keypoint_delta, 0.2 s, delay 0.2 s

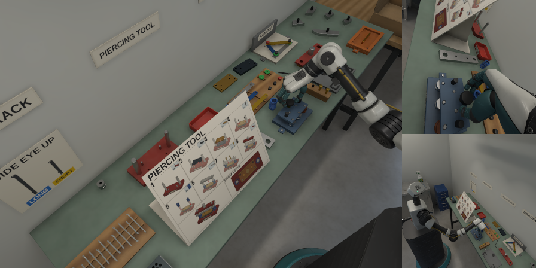R 334 841 748, 0 100 0, -97 0 -24, 37, tips 15 21 124, 24 72 125, 6 73 125, -10 41 62, -21 39 56. Base. Camera 917, -2 82 58, 100 2 0

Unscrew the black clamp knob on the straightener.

R501500497498500457503500546t501500500i499500500m500500500r500499503l500500502 B500500500
